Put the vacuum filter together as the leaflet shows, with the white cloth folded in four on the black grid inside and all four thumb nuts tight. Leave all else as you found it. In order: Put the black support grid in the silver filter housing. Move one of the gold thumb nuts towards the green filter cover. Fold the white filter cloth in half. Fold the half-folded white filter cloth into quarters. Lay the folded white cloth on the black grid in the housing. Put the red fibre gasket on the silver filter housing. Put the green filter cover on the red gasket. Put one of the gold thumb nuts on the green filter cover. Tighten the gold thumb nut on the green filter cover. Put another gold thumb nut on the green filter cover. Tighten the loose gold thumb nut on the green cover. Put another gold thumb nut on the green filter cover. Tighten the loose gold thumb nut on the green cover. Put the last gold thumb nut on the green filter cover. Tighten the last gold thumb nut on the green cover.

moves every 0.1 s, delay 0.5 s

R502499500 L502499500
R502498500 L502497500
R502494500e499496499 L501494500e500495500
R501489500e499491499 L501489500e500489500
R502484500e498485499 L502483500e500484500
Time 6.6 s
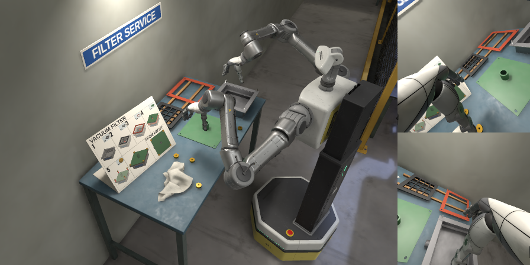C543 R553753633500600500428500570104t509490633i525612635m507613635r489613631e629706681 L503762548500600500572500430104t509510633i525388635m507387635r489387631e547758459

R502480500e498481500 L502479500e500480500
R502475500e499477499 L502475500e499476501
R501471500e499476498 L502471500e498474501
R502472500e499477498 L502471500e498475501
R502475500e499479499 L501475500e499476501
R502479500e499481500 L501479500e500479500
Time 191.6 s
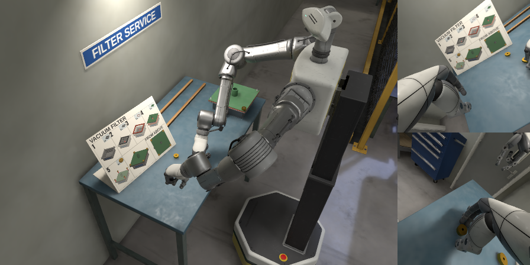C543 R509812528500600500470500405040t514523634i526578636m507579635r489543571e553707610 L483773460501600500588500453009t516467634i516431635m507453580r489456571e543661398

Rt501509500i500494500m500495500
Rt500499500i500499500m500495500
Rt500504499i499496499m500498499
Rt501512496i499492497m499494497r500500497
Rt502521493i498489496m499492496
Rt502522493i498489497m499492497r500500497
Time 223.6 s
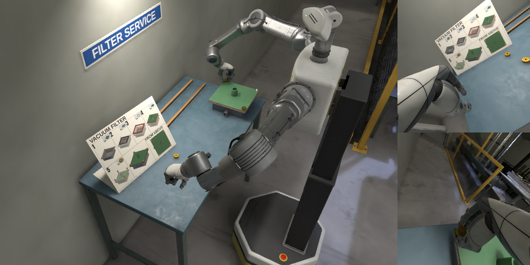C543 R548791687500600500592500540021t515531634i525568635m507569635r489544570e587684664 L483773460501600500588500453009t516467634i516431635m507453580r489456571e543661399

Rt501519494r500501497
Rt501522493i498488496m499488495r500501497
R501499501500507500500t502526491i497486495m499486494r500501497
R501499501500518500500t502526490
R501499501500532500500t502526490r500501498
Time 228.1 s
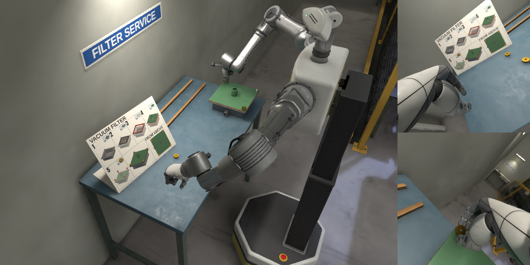C543 R549791687500600500532501595018t516532633i527568635m506564634r488547560e610685675 L483773460500600500588500453009t516467634i516431635m507453580r489456571e543661399

Rt498526490
R500499501t498513496i498492498m500495498
R499499501t500499500i499500500m500499500
R499497501500498500500i500501500m500501500
R500493500500494500500e499492500
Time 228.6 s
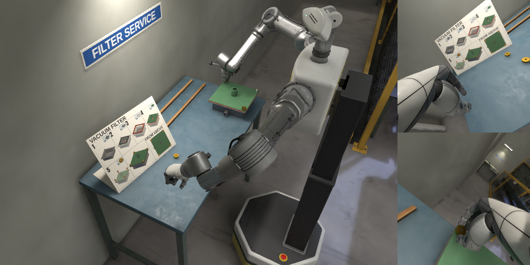C543 R549791687500600500540500592018t516532633i526568635m506566634r488547560e608686674 L483773460501600500588500453009t516467634i516431635m507453580r489456571e543661399

R500489500500487500500t500501500i500501500m500501500e506490503
R501488500500480500500t500499500i500501500e513489505
R503495500500475500500t499496500i500504500m500504500r500499502e517493506
R503501500500473501500i500504500m500506500r500498505e517496504
R502508500500476501500r500499506
R502510501500483501500r501499506
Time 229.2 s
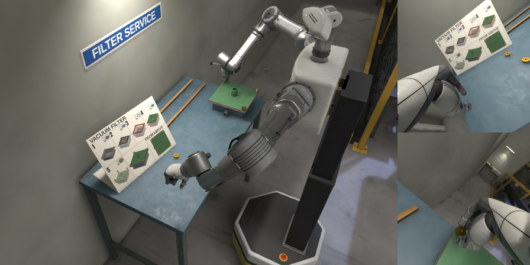C543 R548789687500600500532500595022t515531633i526569635m506568635r488547560e609683675 L483773460501600500588500453009t516467634i516431635m507453580r489456571e543661399

R501508500499491500500t500503501i500496500m501496501r501498506
R502504500499496500500t501504501m500496501
R501500500500499501500i499495500m500496500
Rt501505500i499495500m500494500r500500501
Rt501505500i499500500
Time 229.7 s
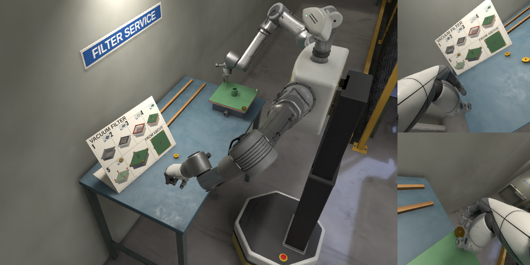C543 R548790687500600501492499600031t515527633i526574635m506574635r489545567e616682677 L483773460501600500588500453009t516467634i516431635m507453580r489456571e543661399

Rt500505499i500497499m500498499
Rt501516495i499492497m500494496r500501498
Rt502522493i499489497m499490495r500500497
R501500500500504500500t502521493r500500497
R501499500500512500500t502521493i498489497r500500497
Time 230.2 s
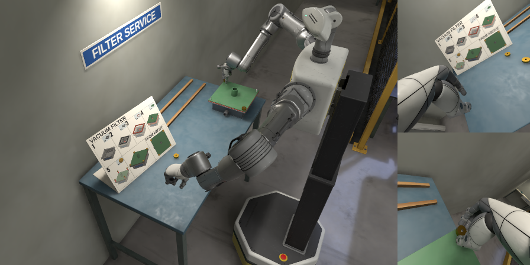C543 R548791687500600500489500599022t515531635i526569636m507568636r489543571e617683678 L483773460501600500588500453009t516467634i516431635m507453580r489456571e543661399

R501499500500519500500t502521493r500500497
R501499500500522500500t502524492i498488496m500489495r500500497e480503494
R501499500500522500500t503527490i497487496m500487495r500500497
R500499500500522500500t503530488i497485495m500486494r500501497
R500499500500517499500t503530488m500487495r500501497
R499499501500509499500t503530489m499489495
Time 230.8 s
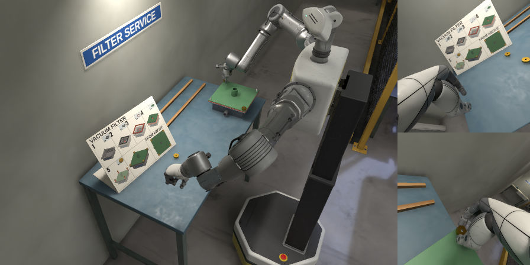C543 R548791687500600500503500600019t516532634i526568635m506568635r489544567e615684677 L483773460501600500588500453009t516467634i516431635m507453580r489456571e543661399

R500499501500503500500t503530489m499488495r500501498
Rt503530488m499487494
Rt503530488r499501499
Rt501516496i498493498m500493498
Rt500500501i500499500m500499500r500499501
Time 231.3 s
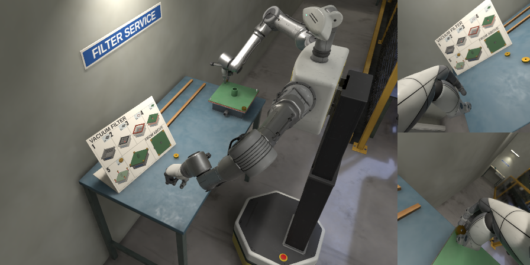C543 R548791687500600500533500594018t516533634i527567635m507567635r489545562e608685675 L483773460501600500588500453009t516467634i516431635m507453580r489456571e543661399

Rt500499500i500501500m500501500r501499501
hold
Rt500500499i500501500m500501500
R501500500i500501500m500501500
Rt499496500i500505500m500505500
Rt499496500i499505500m500507500r500499505
Rt500497500m500505500r500499506
Rt500500499m500501500r500499506
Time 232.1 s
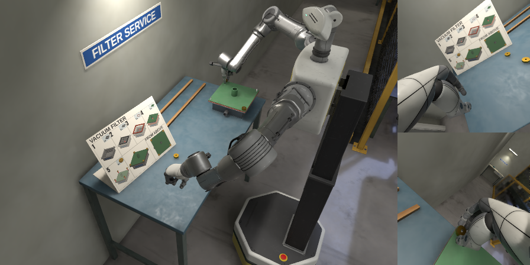C543 R548791687500600500533500594022t515530635i527569636m506568635r490545561e608685675 L483773460501600500588500453009t516467634i516431635m507453580r489456571e543661399

R501497500t500500499i499502500m500501500r500500505
R501493500
R501488499t499497501i500503500m500503500
R501483498t499497501i500503500r500500501
R495481487500494500500m500502500
R485483469500483500500t500499500e492488497
